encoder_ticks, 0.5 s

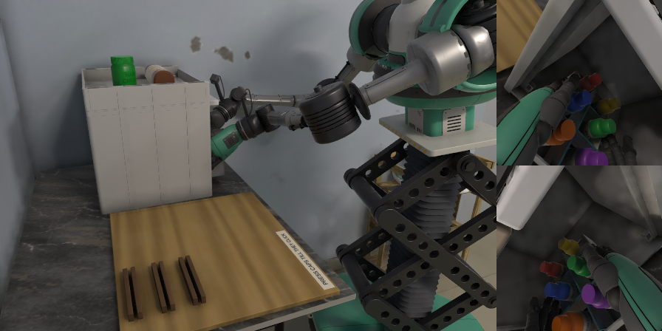R joints 23 37 -13 89 82 -46 51, 593 -188 809, 14 96 -26, 87 -24 -43, 29, tips 55 104 75, 26 141 100, 5 154 101, -18 146 96, -40 123 83. L joints 72 0 -98 76 0 -72 -163, 591 -169 805, 70 -66 -27, -53 -74 42, 30, tips 56 -104 75, 27 -144 97, 4 -153 102, -18 -144 98, -40 -123 85. Torso joints 203. Base. Camera 528 879 1146, -8 -93 -37, -100 8 1
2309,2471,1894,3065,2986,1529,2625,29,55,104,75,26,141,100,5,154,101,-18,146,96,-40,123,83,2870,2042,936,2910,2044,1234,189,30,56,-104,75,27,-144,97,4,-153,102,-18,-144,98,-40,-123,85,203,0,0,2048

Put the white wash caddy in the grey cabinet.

2323,2445,1885,3032,3023,1513,2577,15,55,104,75,27,143,97,7,141,114,-17,136,106,-39,119,88,2866,2038,931,2889,2021,1283,209,15,56,-104,75,27,-144,97,7,-142,113,-16,-133,108,-38,-117,91,203,0,0,2048
